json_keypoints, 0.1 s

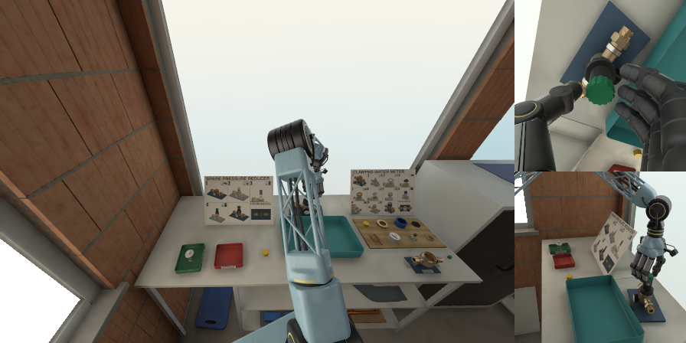R 676 -430 159, 1 0 -100, -100 -2 -1, 49, tips 0 -37 176, 30 34 178, 0 35 178, -30 34 178. Camera 23 171 858, 78 -30 -55, -36 -93 0
{"arm": {"points": [674.7, -430.1, 278.6, 710.0, -428.8, 158.9, 641.3, -430.5, 158.3], "thumb": [0.0, -37.2, 175.7], "index": [30.3, 34.0, 178.0], "middle": [0.0, 34.9, 178.1], "ring": [-30.3, 34.4, 177.8]}}

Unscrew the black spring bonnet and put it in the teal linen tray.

{"arm": {"points": [674.7, -429.8, 278.4, 707.7, -442.8, 158.7, 643.8, -416.8, 158.1], "thumb": [0.0, -37.1, 175.8], "index": [30.3, 34.3, 178.1], "middle": [0.0, 35.6, 177.7], "ring": [-30.3, 33.9, 177.8]}}
